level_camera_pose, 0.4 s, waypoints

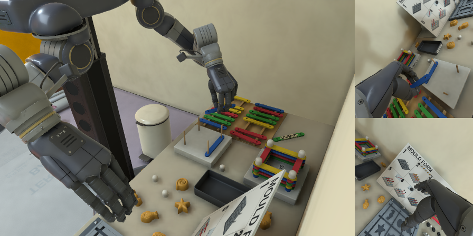R -153 344 280, 0 100 0, 90 0 -43, 96, tips 15 -12 123, 21 106 124, 4 106 125, -13 107 122, -28 104 102. L 106 480 717, 1 100 0, -41 0 91, 14, tips 15 -32 124, 23 -61 125, 6 -61 125, -10 -40 64, -21 -39 58. Base. Camera 1397, -4 58 81, 100 7 0
R462586320500600500590500457096t500500500i500500500m500500500r500500500l500500500 L527620429501600500459500591014t500500500i500500500m500500500r500500500l500500500 B500500500

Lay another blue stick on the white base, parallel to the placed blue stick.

L503623423500600500419500559011t501498499i500502500m500501500
